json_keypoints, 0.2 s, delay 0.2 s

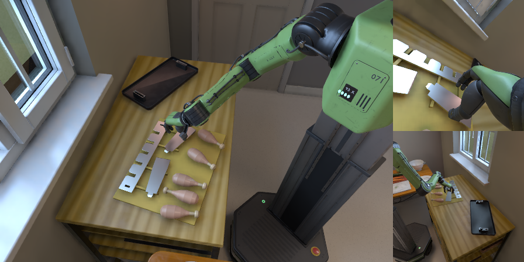R 320 -468 66, -13 -5 -99, 25 -97 2, 58, tips 15 10 124, 24 83 125, 6 83 125, -10 40 66. Base. Camera 715 133 913, -42 -50 -76, -78 63 1
{"arm": {"points": [335.7, -461.6, 185.0, 310.6, -430.0, 65.5, 330.0, -505.3, 66.8], "thumb": [14.8, 10.3, 124.3], "index": [23.5, 83.0, 125.2], "middle": [5.9, 83.3, 125.4], "ring": [-10.2, 40.0, 66.4]}, "base": [0.0, 0.0, 0.000]}

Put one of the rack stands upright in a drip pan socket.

{"arm": {"points": [333.1, -464.6, 170.8, 310.7, -431.3, 51.3, 330.3, -506.3, 51.8], "thumb": [15.0, 10.6, 124.3], "index": [23.5, 83.1, 125.2], "middle": [5.9, 83.9, 125.4], "ring": [-10.2, 40.0, 65.8]}}
